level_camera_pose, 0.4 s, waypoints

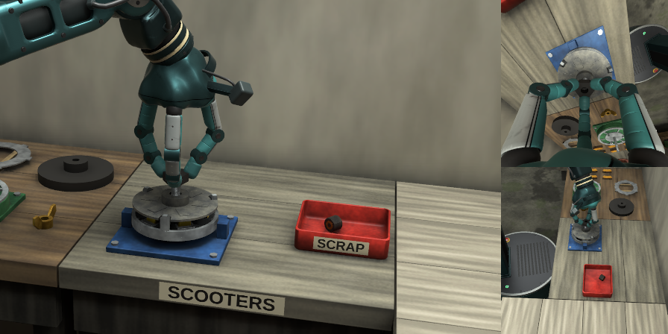R -74 397 984, 0 100 0, -88 0 -48, 22, tips 0 -19 151, 17 10 152, -17 10 151. Base. Camera 489, 2 37 93, 100 -5 0
R481599496500600500412500452022t500500500i500500500m500500500 B500500500

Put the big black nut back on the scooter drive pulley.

R482601496500600500412500452008t500511495i486491492m514491492
